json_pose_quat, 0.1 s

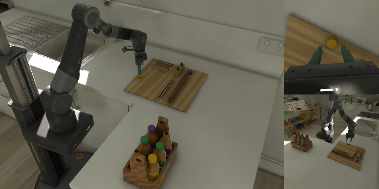R 294 501 969, 0 0 -100, -43 90 0, 52. Camera 827 -724 1924, -29 70 -65, 92 39 0
{"arm": {"position": [0.294, 0.501, 0.969], "rotation": [0.001, -0.219, 0.976, 0.000], "gripper": 0.052}}

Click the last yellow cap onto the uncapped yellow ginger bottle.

{"arm": {"position": [0.293, 0.501, 0.963]}}
